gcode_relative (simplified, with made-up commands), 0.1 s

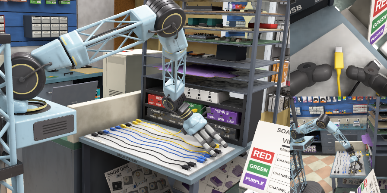R 845 -206 18, 42 -52 -74, -64 -75 16, 21, tips 0 -22 157, 30 125 157, 0 22 160, -30 125 157. Base. Camera -444 -998 579, 71 67 -23, 69 -72 3

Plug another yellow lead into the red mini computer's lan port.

G91 G1 X0.0 Y0.0 Z0.0 A0.0 B0.0 C0.0 S21.7
M100 (thumb) 0.0 1.2 -0.2
M100 (middle) 0.0 -1.7 0.2
